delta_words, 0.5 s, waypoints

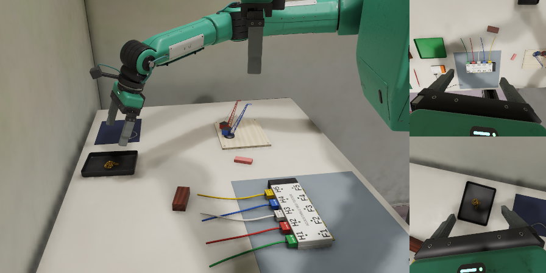R -246 423 892, -36 93 -9, -46 -9 88, 110. L 81 161 626, 0 100 0, 11 0 99, 110. Base. Camera 528, -1 45 89, 100 2 0

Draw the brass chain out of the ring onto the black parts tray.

R right 8 up 67 away 2 tipaway 0 L right 0 tipaway 0 B500500500
